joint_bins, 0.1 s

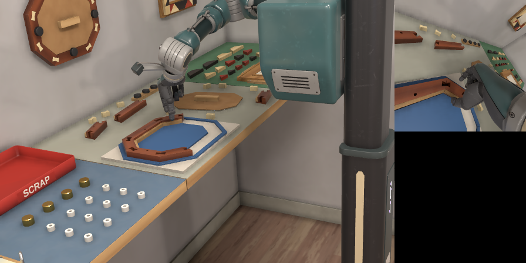R joints 91 25 -105 116 57 -104 134, 484 -50 46, 2 -2 -100, 72 -69 3, 32, tips 15 15 125, 15 79 125, 6 44 74, -10 40 66, -21 39 60. Torso joints 675. Base. Camera -379 1159 577, 50 -78 -38, -86 -50 -9

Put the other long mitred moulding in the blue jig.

131 133 127 122 124 140 106 84 128 128 128 128 128 128 128 128 128 128 128 128 128 128 128 128 128 128 128
